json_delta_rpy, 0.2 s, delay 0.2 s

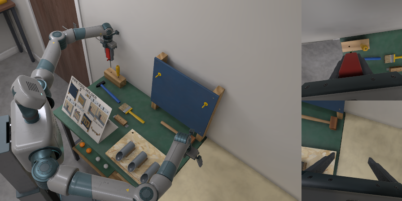R 795 -251 1080, 34 -1 -94, 49 -85 19, 128. L 558 714 1073, 1 1 -100, 51 -86 0, 42. Base. Camera 287 -787 2423, 25 58 -78, 94 -33 6

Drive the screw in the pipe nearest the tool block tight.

{"left": {"position": {"x": -6.4, "y": -35.4, "z": 29.7}, "grip": 0.25}}
